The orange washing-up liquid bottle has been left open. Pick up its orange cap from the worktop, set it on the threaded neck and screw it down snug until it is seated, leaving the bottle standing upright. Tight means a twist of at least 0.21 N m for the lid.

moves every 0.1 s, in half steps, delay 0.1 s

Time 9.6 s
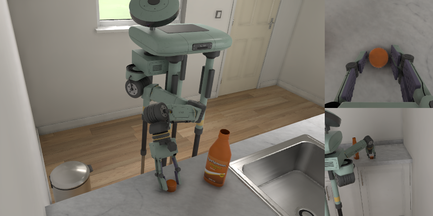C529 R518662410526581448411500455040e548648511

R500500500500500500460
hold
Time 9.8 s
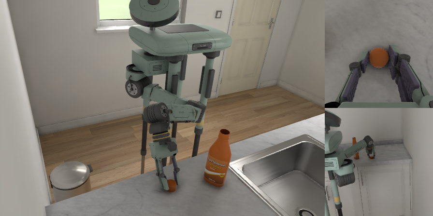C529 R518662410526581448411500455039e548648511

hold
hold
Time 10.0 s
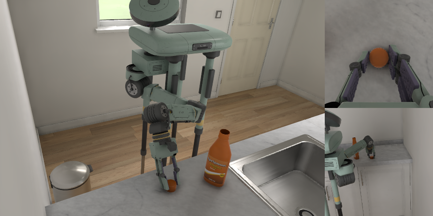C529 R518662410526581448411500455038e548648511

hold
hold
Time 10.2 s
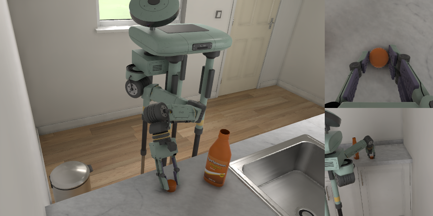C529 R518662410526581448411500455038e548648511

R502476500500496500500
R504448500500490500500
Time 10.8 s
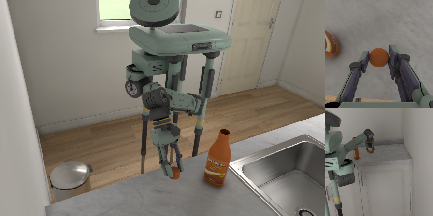C529 R521642411533581452418500443038e545630509

R528410507498482500500
R534412507498482498500
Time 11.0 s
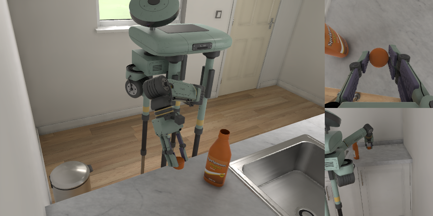C529 R524631412536581454422499437038e543621510

R542414507500482500500
R548416511500482500500
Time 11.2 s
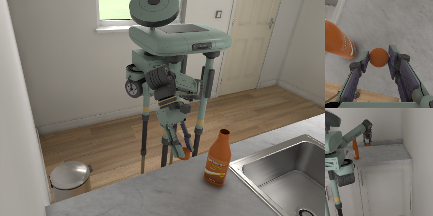C529 R529622412539581457427499432038e541615510

R554424513500482498500
R558432512500482498500e480476491
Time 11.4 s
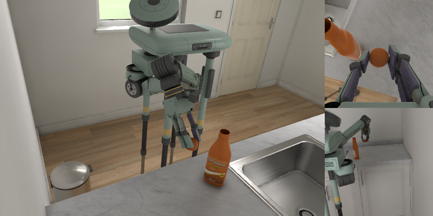C529 R535613414542581459431499427038e539610510

R546454511500486498500e488498490
R532474507500492498500e494502492
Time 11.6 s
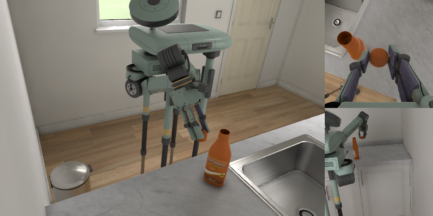C529 R540608415544581462435499424038e537609509

R516488504500496498500
hold
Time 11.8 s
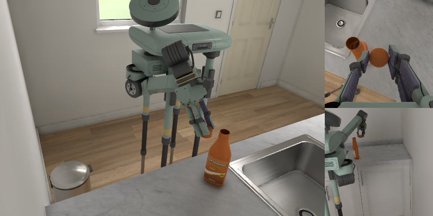C529 R542606415545581463436500423038e537609508

hold
hold
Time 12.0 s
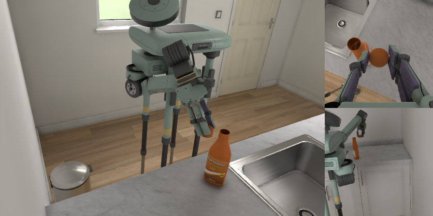C529 R542606415546581463437500423038e536609508

R500500500
R506500502502500494500
R514500506507500480500e498498500
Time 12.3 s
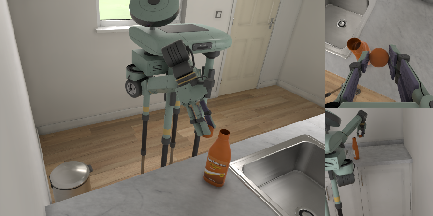C529 R542606415546581463437500423038e537609508

R522500511511498468500
R528500511511500466500e504504502
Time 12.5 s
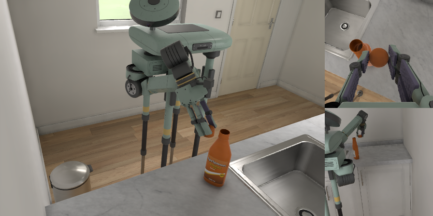C529 R544606416553577465437509423038e536609509

R536500513509500472500e510510504
R542502515508500482500
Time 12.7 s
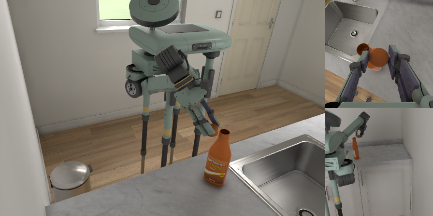C529 R547606417563571468439520423038e538610509

R540502515
R528500511
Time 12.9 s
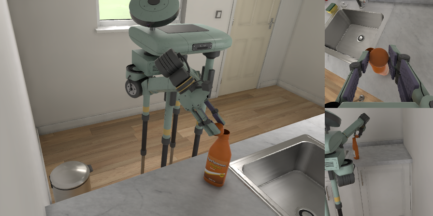C529 R552606419567568470440525424038e540610511

R520502507
R514502504500500498500
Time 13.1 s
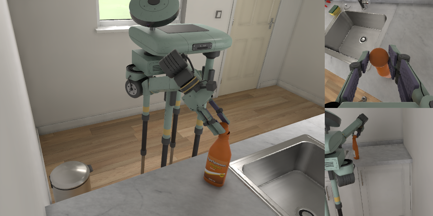C529 R555606420567568470440525424038e541610512

R510500502
hold
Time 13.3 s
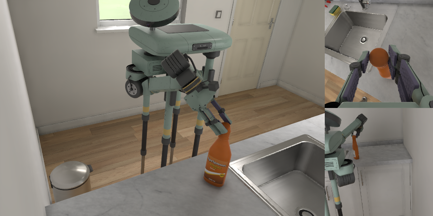C529 R556607421568567470440526424038e541611513

hold
R500500500
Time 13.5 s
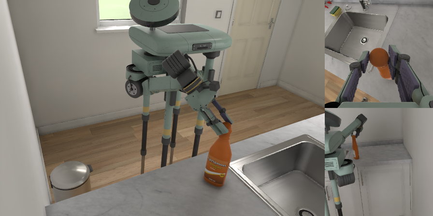C529 R557606421568567470440526424038e541611513

hold
R500502502500500502500
R502504502498498506500
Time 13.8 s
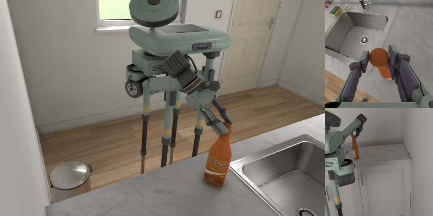C529 R557607421567568470440525424038e541611513

R504506502496498512500
R506506502495500520500
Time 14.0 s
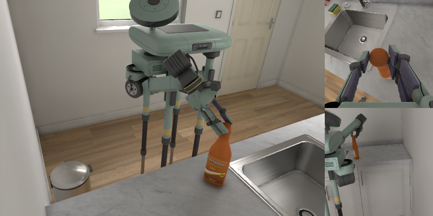C529 R557607421564570470440522423038e542611513

R506506502493500524500
R504506502491500526500
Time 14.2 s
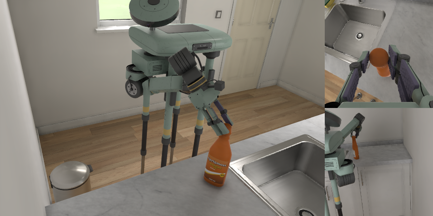C529 R558608421557575467438514423038e542612513

R504506502491500524500
R504506502493500520500
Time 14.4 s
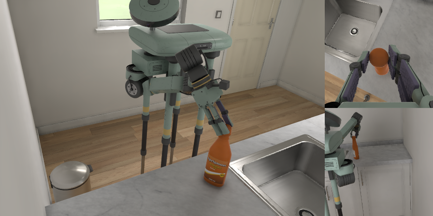C529 R558609421550579465437505422038e544614514

R502506500494500512500e508502508
R498508500498500506500
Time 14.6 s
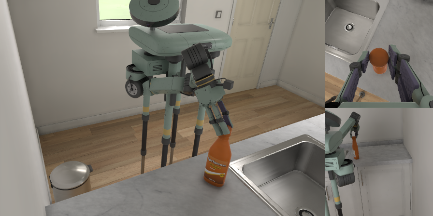C529 R558609421546581463437500422038e544614515

R498506500
hold
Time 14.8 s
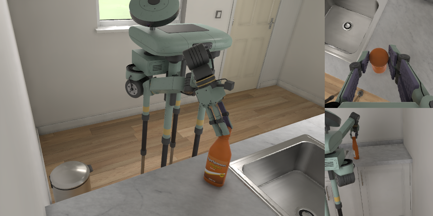C529 R558610421545581463437499422038e545614515

hold
hold
R500504500500506500500
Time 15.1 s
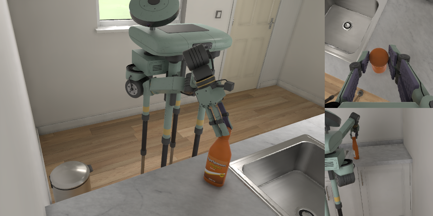C529 R558610421545581463437499422038e545614515

R498510498500514500500e510532498
R500514500500522500500e514548496
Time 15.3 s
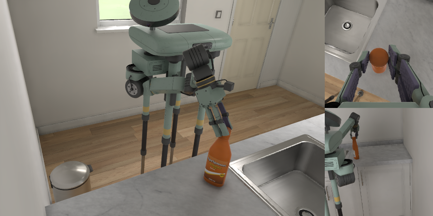C529 R558611421544581462435500424038e546617515

R500514500500530500500e514552496
R502514500500534500500e514552498
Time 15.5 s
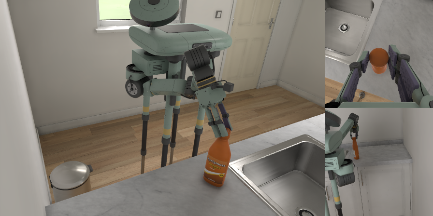C529 R558611421540581457428499431038e547622514

R504512498502536500500e510542500
R500502498500500500500e500500500
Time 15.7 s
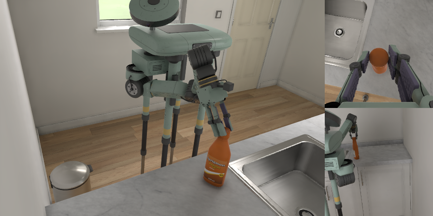C529 R558611422535580452419499441038e548626514

hold
hold
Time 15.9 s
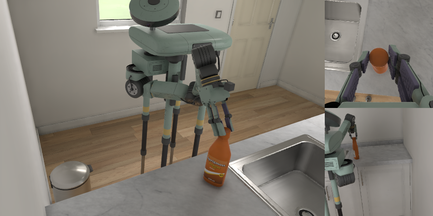C529 R558611422536580453421500439038e548624514

hold
hold
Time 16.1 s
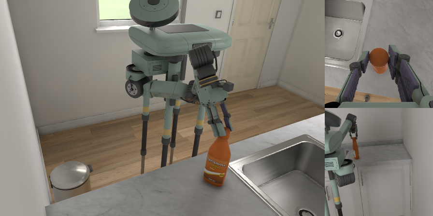C529 R558611422536580453421500439038e548625514

R500502498500502500500
R500504498500512502500e502514496
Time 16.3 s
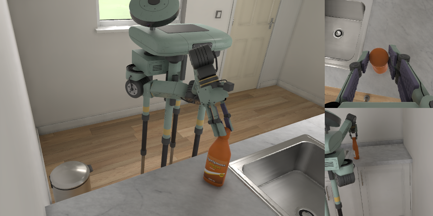C529 R558611422536580453421500439038e548624514

R502506498500522502500e504526496
R504508500502530502500e504528496
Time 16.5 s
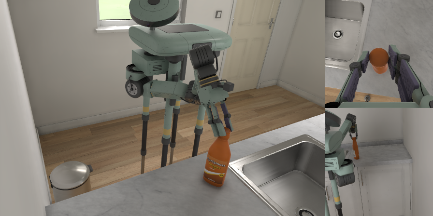C529 R558611422533581451417500444038e548627514

R504508500500534502500e506532500
R504510498500536502500e504530498
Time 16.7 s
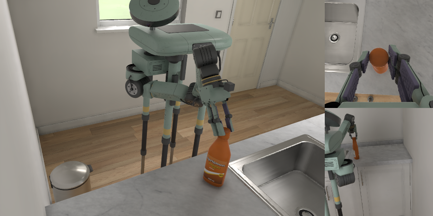C529 R558611422527581448411500454038e549630514

R504510498502538502500e504520502
R502510498502538500500e504512502
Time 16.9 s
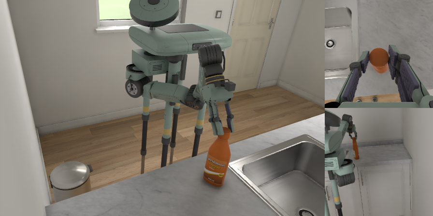C529 R558611422520581444406500466038e549631514

R504510498500538502500e502514498
R504510498502536502500e498510496
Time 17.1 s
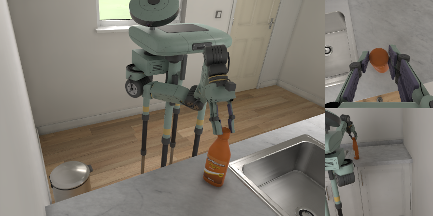C529 R558611422512581442402500481038e549632514

R504510498502536502500
R504510498502536502500
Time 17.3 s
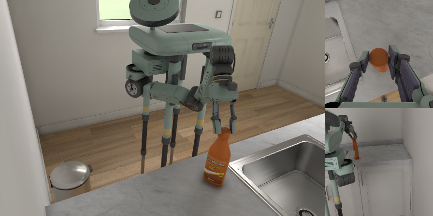C529 R559611422504581441400500494038e549632513

R504510498502536502500
R502510498502538500500
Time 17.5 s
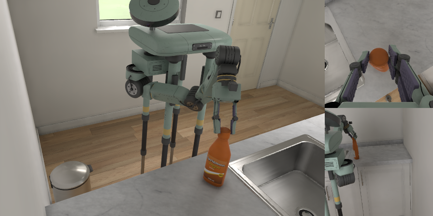C529 R559611422495581441400500508038e549631513

R502510498502538500500e498480502
R504510496502538502500e496472504
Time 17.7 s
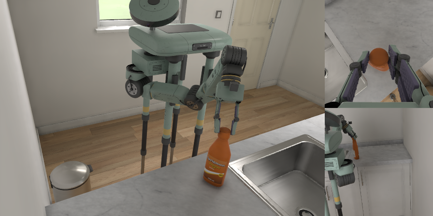C529 R559611422487581442402500522038e549629514

R504510498502536502500e494468502
R504510498502536500500e490462500
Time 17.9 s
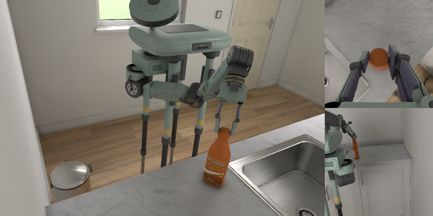C529 R559611422479581445406500535038e548625514

R504510498502536500500
R504510498502530500500
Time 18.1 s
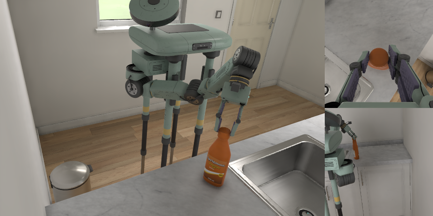C529 R559611422472581448412500548038e546621513

R502510496502524500500
R502510498502514500500
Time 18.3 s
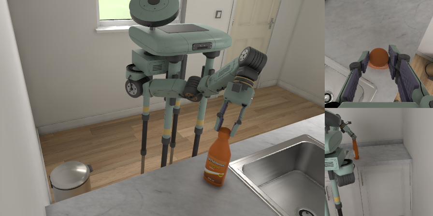C529 R559611422466581452418500557038e543617512

hold
hold
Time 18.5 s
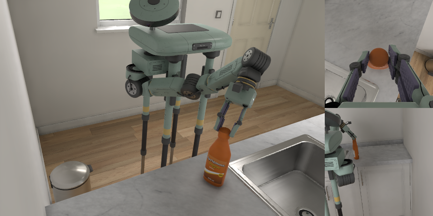C529 R559611422464581453420500561038e543616511

R502506498
R504502498502500500524
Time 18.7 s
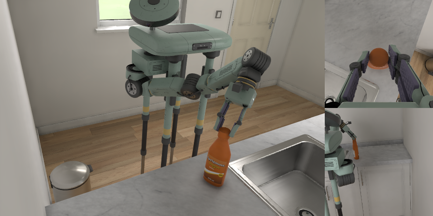C529 R559611422464581453420500561038e542616511

R502502498
hold
